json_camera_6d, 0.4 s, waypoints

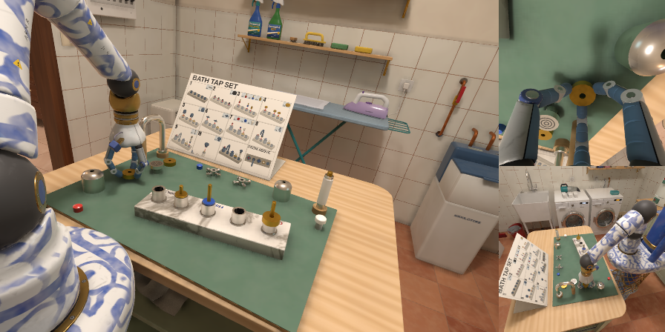R -343 15 794, -13 89 44, -88 -30 36, 35, tips 0 -25 146, 24 14 146, -20 12 146. Base. Camera 440, 13 -89 -44
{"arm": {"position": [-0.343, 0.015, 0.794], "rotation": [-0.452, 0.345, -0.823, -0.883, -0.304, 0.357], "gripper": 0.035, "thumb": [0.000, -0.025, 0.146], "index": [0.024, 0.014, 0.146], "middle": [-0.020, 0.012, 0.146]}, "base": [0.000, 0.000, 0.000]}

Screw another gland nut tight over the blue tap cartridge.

{"arm": {"position": [-0.277, -0.011, 0.736], "rotation": [-0.239, 0.399, -0.885, -0.963, -0.213, 0.164], "gripper": 0.020, "thumb": [0.000, -0.016, 0.142], "index": [0.013, 0.007, 0.141], "middle": [-0.008, 0.004, 0.140]}, "base": [0.000, 0.000, 0.000]}
